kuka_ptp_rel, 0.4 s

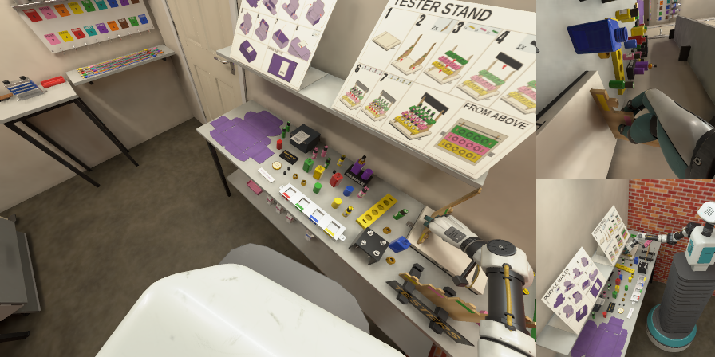R joints 12 38 77 81 -48 -110, 544 -421 62, 69 -18 -70, 32 94 7, 0, tips 13 39 124, 24 54 125, 7 55 124, -10 43 56, -22 41 51. Torso joints 439. Base. Head 26 55. Camera 55 28 711, 51 25 -82, 44 -90 0

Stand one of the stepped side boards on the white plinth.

PTP_REL {A1 -0.45, A2 0.57, A3 1.90, A4 -0.78, A5 -0.10, A6 2.04}
GRIP(0.0)
